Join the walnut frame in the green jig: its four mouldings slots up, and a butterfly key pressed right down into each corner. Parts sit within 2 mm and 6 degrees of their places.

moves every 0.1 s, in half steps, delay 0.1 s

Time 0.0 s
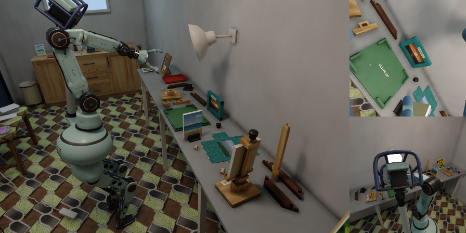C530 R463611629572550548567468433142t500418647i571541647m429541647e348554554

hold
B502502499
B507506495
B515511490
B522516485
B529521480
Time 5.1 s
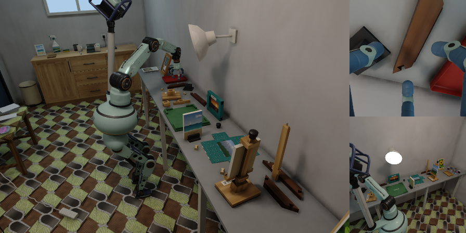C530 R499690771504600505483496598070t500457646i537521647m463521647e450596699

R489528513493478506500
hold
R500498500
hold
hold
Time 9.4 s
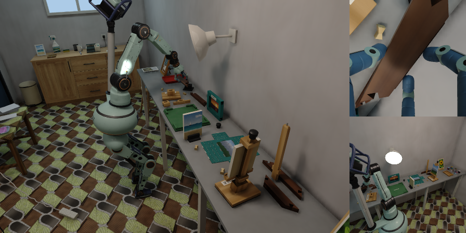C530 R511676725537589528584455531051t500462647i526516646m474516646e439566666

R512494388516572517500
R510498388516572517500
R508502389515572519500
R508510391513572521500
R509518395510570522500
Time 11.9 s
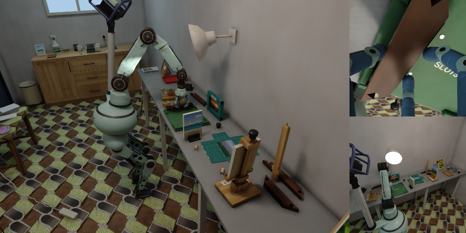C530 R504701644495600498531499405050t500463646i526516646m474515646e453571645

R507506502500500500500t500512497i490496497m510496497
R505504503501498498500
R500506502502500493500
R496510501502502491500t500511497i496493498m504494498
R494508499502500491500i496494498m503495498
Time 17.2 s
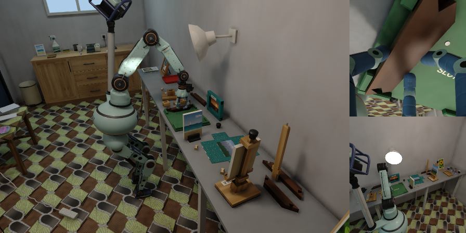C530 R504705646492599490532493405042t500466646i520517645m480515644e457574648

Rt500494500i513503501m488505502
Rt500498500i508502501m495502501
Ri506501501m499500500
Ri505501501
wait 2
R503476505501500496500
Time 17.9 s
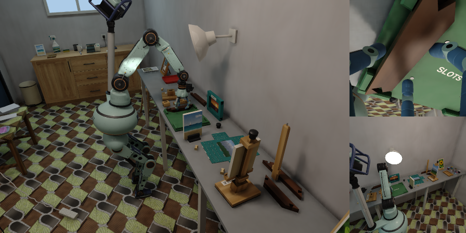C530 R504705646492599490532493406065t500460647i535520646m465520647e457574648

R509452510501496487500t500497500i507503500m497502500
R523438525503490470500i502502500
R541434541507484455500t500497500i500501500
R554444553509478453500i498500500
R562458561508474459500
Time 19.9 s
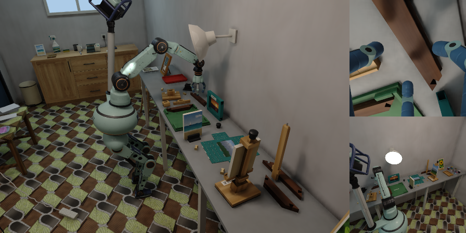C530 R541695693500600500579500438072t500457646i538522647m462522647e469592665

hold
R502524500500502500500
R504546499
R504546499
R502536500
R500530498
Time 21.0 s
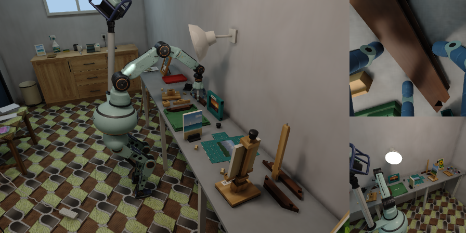C530 R541708693500600500578500438072t500457646i538522647m462522647e474599667

hold
hold
Rt500506500i495497500m505497500
Rt500512500i489494500m511494500
Rt500512500i489494500m511494500
Rt500505500i496497500m504498500
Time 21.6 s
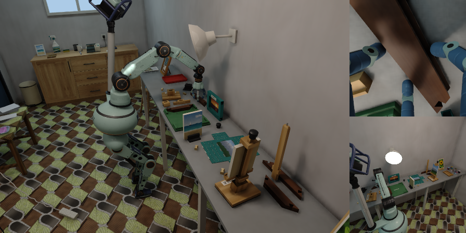C530 R541708693500600500578500438062t500462647i534520647m466519647e474599667

Rt500503499i494497498m505497498
Rt500507497i490494496m509495496
Rt500510497i486492495m512493496
Rm510496496
Rt500508498i486491495m510497497
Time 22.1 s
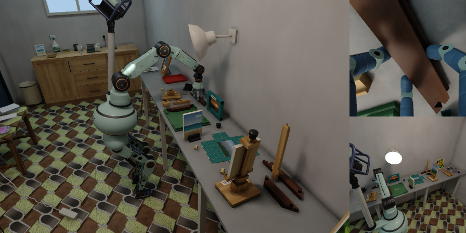C530 R541708693500600500578500438047t500469646i530518647m474512645e474599667

hold
Rm508499498
R500496500
R496472501501494498500
R490442502502486491500
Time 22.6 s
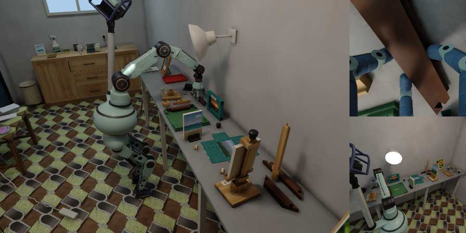C530 R541708693500600500578500438044t500472645i531519647m477510644e473599667

R478418501503468481500
R467406500504448474500
R462412489501438471500
R462428472497434470500
R468444452491432471500
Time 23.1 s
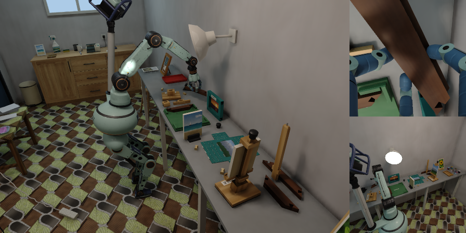C530 R535687692518598506594484469043t500472645i531519647m477510644e458578662

R475454438484432475500
R479462429478432477500
R482468426474432480500
R488480425469432483500
R492492426468434485500
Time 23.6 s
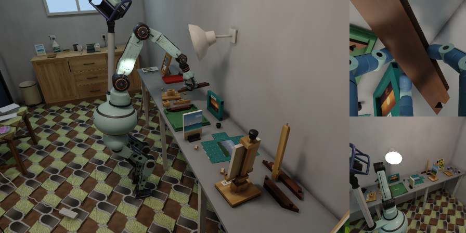C530 R529675676537592509586462534043t500472645i531518647m477509644e441564651

R494502423464434488500
R496512423461434493500
R497516422460434497500
R497518420461434501500
R495518421463436507500
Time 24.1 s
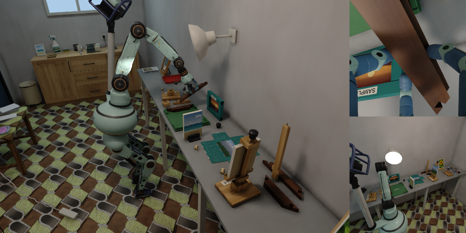C530 R528677655542591504543477587043t500472645i531518647m478509644e438562646

R495518419464434511500
R495518419465434517500
R495520419469436524500
R493524421475436531500
R494530423481434533500
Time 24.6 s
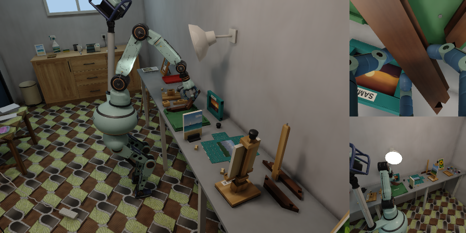C530 R526682633530595497484509598043t500472645i531518647m478509644e443564641

R497540429491436537500
R499546436495440540500
R502542450500450535500
R504534466502462526500
R502520483501480514500
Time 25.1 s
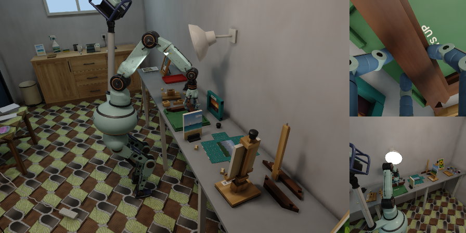C530 R525693615499600498431501573043t500472645i531518647m478509644e460576633

hold
hold
hold
R521502528
R540504552498500499500
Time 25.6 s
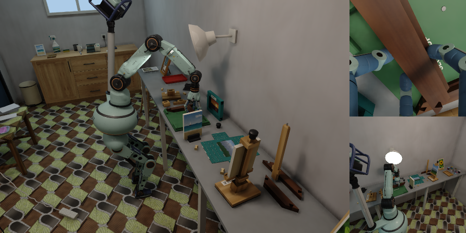C530 R525695613493600498425496566043t500472645i531518647m478509644e463580631

R546508561
R545510557500500498500
R533512541500500498500
R518512522
R507520511498500499500
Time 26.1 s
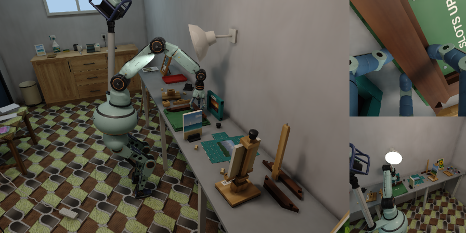C530 R535697626493600496425497566043t500472645i531518647m478509644e469586637

R499524506495500497500
R498522507
R498516507498500499500
R497512505500502500500
R499508502
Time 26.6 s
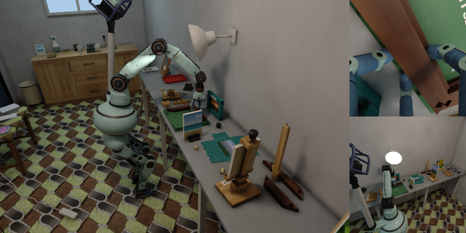C530 R536703629495600494425500566043t500472645i531518647m478509644e471588639

R500508500504500501500
R502508500509500502500
R501508498509500502500
R503508497507498502500
R504506499
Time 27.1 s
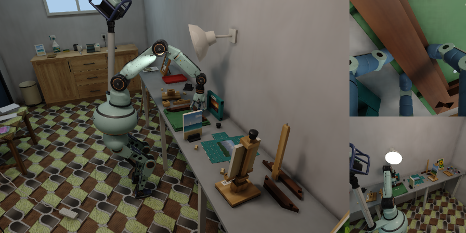C530 R536705629493600499426496567043t500472645i531518647m478509644e472590637

hold
hold
R500500500
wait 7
Rt500503499i489493497m504500499
Rt500501500i497498499m501500500
Rt500499500i501501500m499501500
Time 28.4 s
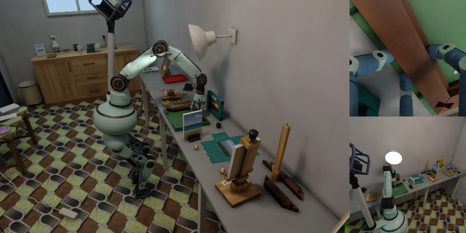C530 R536706629493600500425494566042t500473645i532519647m478509644e473591636

Rt500496500i503502500m497502500
Rt500493500i505503500m494504500
Rt500490501i506503500m490508502
Rt500492501i502501499m491508502
Rt500495501i499499499
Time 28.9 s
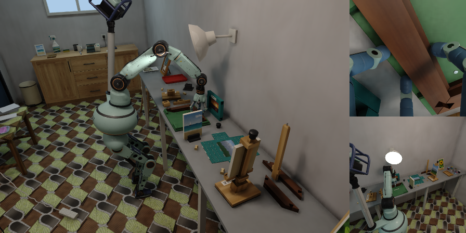C530 R536706629493600500425495566059t500464646i537522647m471515645e473591636

Rt500497501m497504501
Ri498499500m498502501
hold
hold
R495474505499502496500
R488448511500506492500t500496500i503501500m497502500
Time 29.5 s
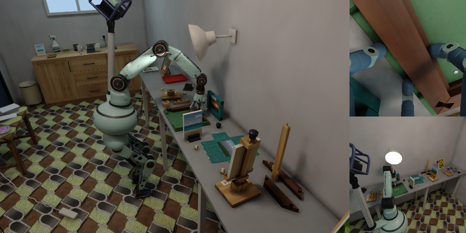C530 R536706629493600500425495566064t500460647i535520646m466520647e473591636

R471428524500512482500
R457418533500518473500t500497500m497502500
R446414540501520471500
R444416542503522470500
R446416540504524474500
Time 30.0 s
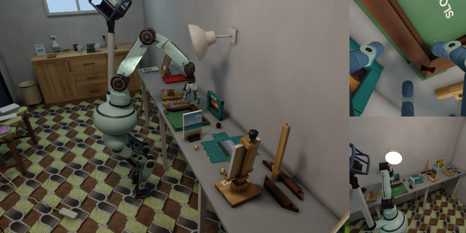C530 R526685637515599500436510576070t500457647i537521646m463521646e453571641

R449414537507524480500
R451410535509522485500
R452410532510520489500
R452410532510520491500
R452412530511520493500
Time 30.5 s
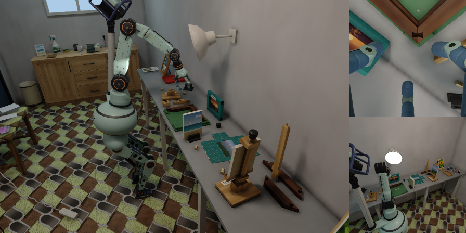C530 R513661646531595502456513589071t500457647i537521646m463522646e423556644

R450412531511520493500
R448414533513520495500
R448414533513520495500
R448414531515520494500
R448412531517520494500
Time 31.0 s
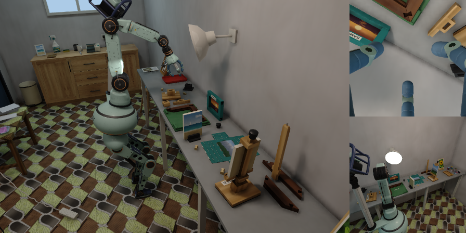C530 R498637655539592505475505597071t500457647i537521646m463522646e395552641

R447412529517522496500
R447412529519522495500
R451414528519522495500
R459430525518520498500
R469448518514516499500
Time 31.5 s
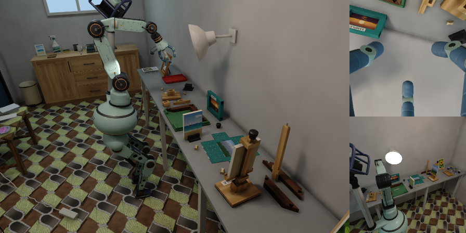C530 R484613663546588512495489599071t500457647i537521646m463522646e374555634

R486472510
R497490503502502500500
hold
hold
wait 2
B500498500
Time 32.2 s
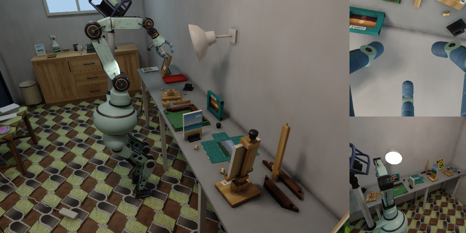C530 R481608665547587514501484599071t500457647i537521646m463522646e370557630

B500497500
B500496500
B500495500
B500493500
B500492500
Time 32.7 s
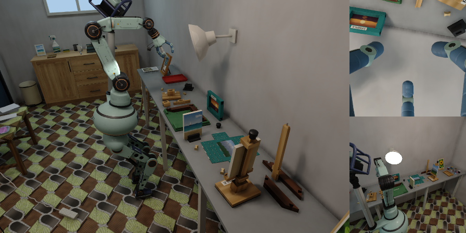C530 R482608663547587514501484599071t500457647i537521646m463522646e370557629

B500491500
B500490500
B500489500
B500488500
B500487500
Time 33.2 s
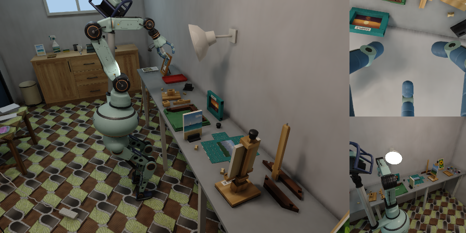C530 R483608658547587514501484599071t500457647i537521646m463522646e372557624

B500486500
B499485500
B499483500
B500482500
B500481500
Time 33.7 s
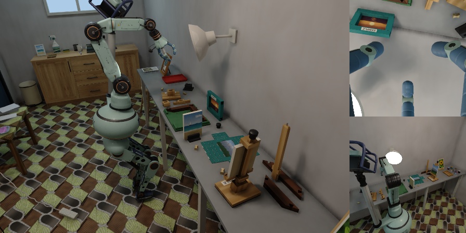C530 R485608651547587514501484599071t500457647i537521646m463522646e374557616

B500480500
B500479500
B500479500
B500478500
B500476500
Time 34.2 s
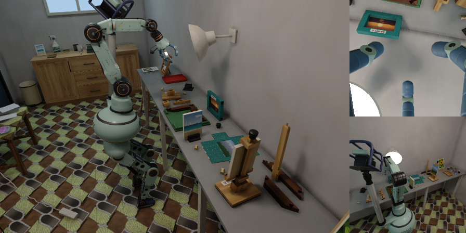C530 R489608640547587514501484599071t500457647i537521646m463522646e377557606

B499475500
B499474501
B500473501
B500473500
B500472500
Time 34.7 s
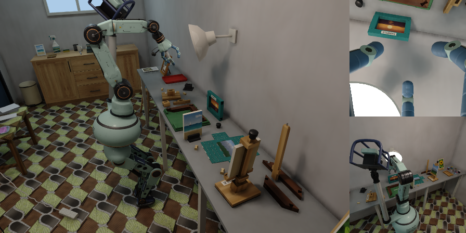C530 R493608627547587514501484599071t500457647i537521646m463522646e381557592

B500471500
B500470500
B499469500
B499468500
B500468500
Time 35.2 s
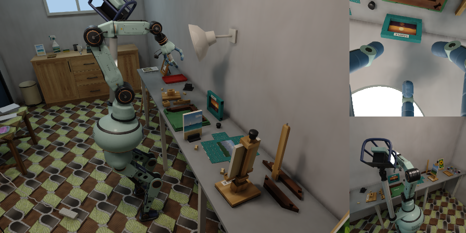C530 R498608612547587514501484599071t500457647i537521646m463522646e386557577

B500467500
B500466500
B499465500
B499465500
B500465500
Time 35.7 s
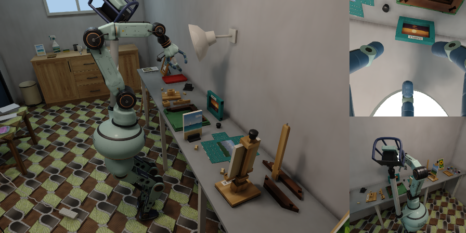C530 R503608594547587514501484599071t500457647i537521646m463522646e392557559

B500464500
B500463500
B500462500
B499462500
B499462500
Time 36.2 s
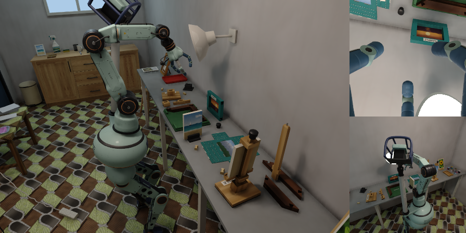C530 R509608575547587514501484599071t500457647i537521646m463522646e398557540

B500462501
B500461501
B500461500
B499460500
R500500500 B499459500
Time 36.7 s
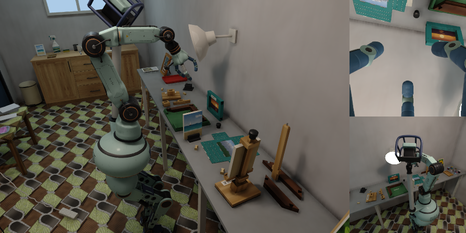C530 R515608555547587514500484599071t500457647i537521646m463522646e404557520

B499459500
B500460500
B500459500
B500459500
B499459500
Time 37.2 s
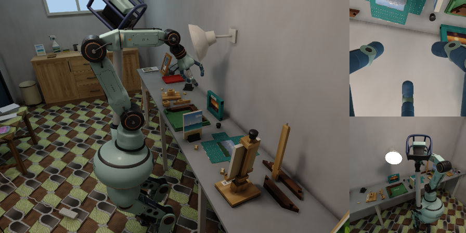C530 R522608534547587514500484599071t500457647i537521646m463522646e411557499

B499459500
B500458500
B500458500
B500459500
B499459500
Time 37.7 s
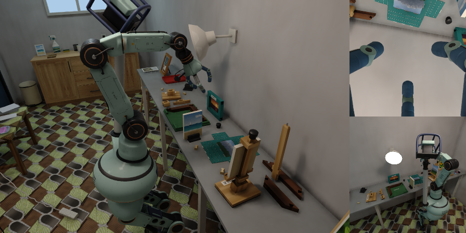C530 R529608512547587514500484599071t500457647i537521646m463522646e417557477

B499459501
B500458501
B500459500
B500459500
B499459500
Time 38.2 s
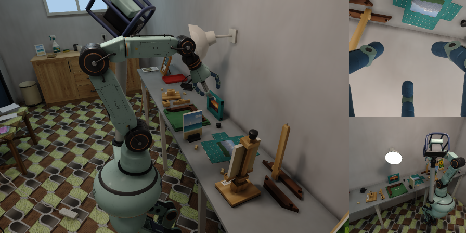C530 R536608490547587514500484599071t500457647i537521646m463522646e424557456

B499459499
B500460500
B500460500
B500461500
B499461500
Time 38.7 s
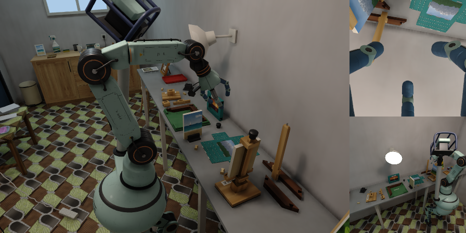C530 R542608469547587514500484599071t500457647i537521646m463522646e431557434

B499461501
B500462500
B500462500
B500462500
B499463500
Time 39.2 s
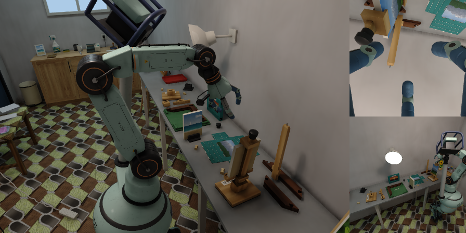C530 R549608449547587514500484599071t500457647i537521646m463522646e437557414

B499464500
B500464500
B500465500
B500466501
B499466501
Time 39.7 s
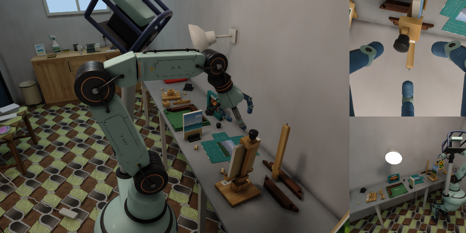C530 R555608430547587514500484599071t500457647i537521646m463522646e443557395

B499467500
B500468500
B500468500
B500469500
B500469500
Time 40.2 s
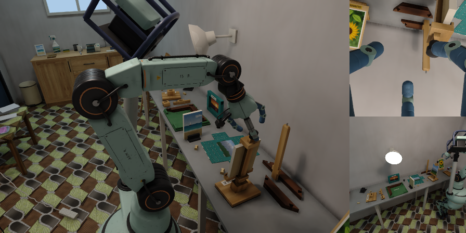C530 R560608413547587514500484599071t500457647i537521646m463522646e448557378

B500471500
B499472500
B499473500
B500473500
B500474500
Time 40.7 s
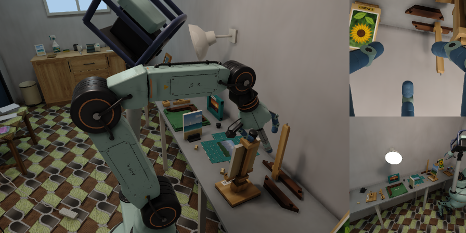C530 R565608398547587514500484599071t500457647i537521646m463522646e453557363

B500475500
B500476500
B500477500
B499479500
B499480500
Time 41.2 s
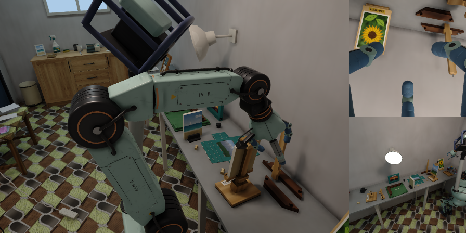C530 R569608385547587514500484599071t500457647i537521646m463522646e457557350

B500480500
B500481500
B500482500
B500483500
B500484500
